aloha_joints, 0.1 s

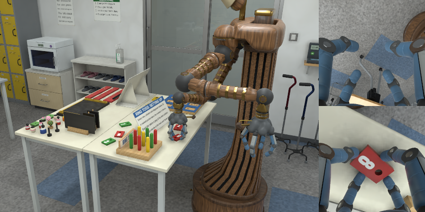R joints -55 28 -18 80 8 -106 4, 336 356 779, 0 0 -100, 35 94 0, 81, tips 0 -49 179, 37 0 180, 0 51 179, -35 0 180. L joints 71 80 92 106 -79 -91 -10, -225 738 995, 0 0 -100, 97 -23 0, 80, tips 0 49 179, 49 0 179, 0 -50 179, -50 0 179. Torso joints 386. Base. Camera -314 2165 1755, 37 -85 -37, -92 -40 1
[1.238, 1.392, 1.607, 1.850, -1.383, -1.582, -0.176, 0.41, 0.000, 0.049, 0.179, 0.049, 0.000, 0.179, 0.000, -0.050, 0.179, -0.050, 0.000, 0.179, -0.954, 0.481, -0.310, 1.401, 0.148, -1.853, 0.064, 0.41, 0.000, -0.049, 0.179, 0.037, 0.000, 0.180, 0.000, 0.051, 0.179, -0.035, 0.000, 0.180, 0.386, 0.000, 0.000, 0.000]

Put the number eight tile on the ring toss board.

[1.238, 1.392, 1.607, 1.850, -1.383, -1.582, -0.176, 0.41, 0.000, 0.049, 0.180, 0.049, 0.000, 0.179, 0.000, -0.049, 0.179, -0.049, 0.000, 0.179, -0.950, 0.481, -0.308, 1.409, 0.147, -1.862, 0.064, 0.32, 0.000, -0.041, 0.177, 0.026, 0.000, 0.175, 0.000, 0.040, 0.176, -0.026, 0.000, 0.175, 0.386, 0.000, 0.000, 0.000]
